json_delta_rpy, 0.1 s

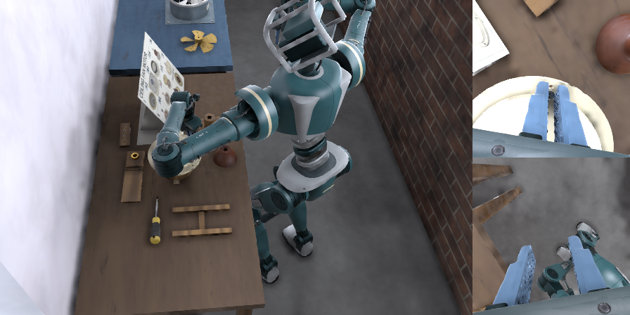R 427 -277 230, 1 1 -100, -66 -75 -1, 36. L 290 309 121, 4 -17 -98, -98 -22 -1, 8. Base. Camera -716 919 1371, 49 -41 -76, -62 -79 3

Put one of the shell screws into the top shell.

{"left": {"position": {"x": -0.3, "y": -0.8, "z": -2.6}, "grip": 0.00}}
